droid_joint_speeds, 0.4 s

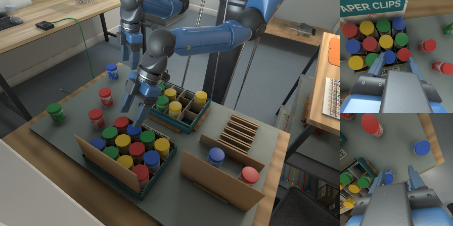R joints -1 -7 120 -3 -105 22, 412 -223 128, 14 -5 -99, -37 -93 -1, 63. L joints -27 22 76 -5 -68 9, 621 -44 115, 48 -16 -86, -33 -94 -1, 63. Torso joints 759. Base. Camera 899 249 546, -59 -34 -73, -53 85 4

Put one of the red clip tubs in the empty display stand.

[0.67, 0.23, -0.30, 0.09, -0.04, -0.35, 0.33, -0.29, 0.45, -0.80, 0.01, 0.51, -0.05, 0.33, 0.000, 0.000, 0.000, 0.000]
